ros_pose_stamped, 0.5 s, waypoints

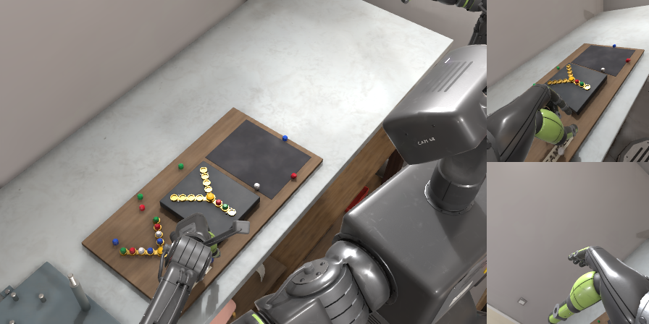R 368 -255 489, 30 95 6, 95 -30 7, 96, tips 15 -12 123, 21 106 124, 4 106 125, -13 107 122, -28 104 102. L 348 190 67, -7 -32 -94, -95 30 -3, 10, tips 15 -29 125, 15 -64 126, 6 -43 74, -10 -40 64, -22 -39 58. Camera -157 536 1093, 48 -41 -78, -65 -76 0
right_pose: {position: {x: 0.3679, y: -0.2547, z: 0.4891}, orientation: {x: -0.536, y: -0.426, z: -0.603, w: 0.410}}
right_gripper: {position: 0.0960}
right_thumb: {thumb_x: 0.0149, thumb_y: -0.0120, thumb_z: 0.1231}
right_index: {index_x: 0.0211, index_y: 0.1056, index_z: 0.1242}
right_middle: {middle_x: 0.0039, middle_y: 0.1063, middle_z: 0.1253}
right_ring: {ring_x: -0.0126, ring_y: 0.1067, ring_z: 0.1216}
right_little: {little_x: -0.0282, little_y: 0.1043, little_z: 0.1022}
left_pose: {position: {x: 0.3482, y: 0.1897, z: 0.0669}, orientation: {x: 0.581, y: -0.796, z: 0.111, w: 0.126}}
left_gripper: {position: 0.0095}
left_thumb: {thumb_x: 0.0148, thumb_y: -0.0293, thumb_z: 0.1247}
left_index: {index_x: 0.0154, index_y: -0.0644, index_z: 0.1256}
left_middle: {middle_x: 0.0058, middle_y: -0.0434, middle_z: 0.0740}
left_ring: {ring_x: -0.0095, ring_y: -0.0397, ring_z: 0.0642}
left_little: {little_x: -0.0217, little_y: -0.0392, little_z: 0.0582}

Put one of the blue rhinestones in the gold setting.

right_pose: {position: {x: 0.3680, y: -0.2547, z: 0.4889}, orientation: {x: -0.536, y: -0.426, z: -0.603, w: 0.410}}
left_pose: {position: {x: 0.3398, y: 0.2064, z: 0.0501}, orientation: {x: 0.628, y: -0.744, z: 0.152, w: 0.173}}
left_gripper: {position: 0.0100}
left_thumb: {thumb_x: 0.0147, thumb_y: -0.0291, thumb_z: 0.1247}
left_index: {index_x: 0.0153, index_y: -0.0648, index_z: 0.1254}
left_middle: {middle_x: 0.0057, middle_y: -0.0432, middle_z: 0.0740}
left_ring: {ring_x: -0.0095, ring_y: -0.0397, ring_z: 0.0657}
left_little: {little_x: -0.0207, little_y: -0.0392, little_z: 0.0598}
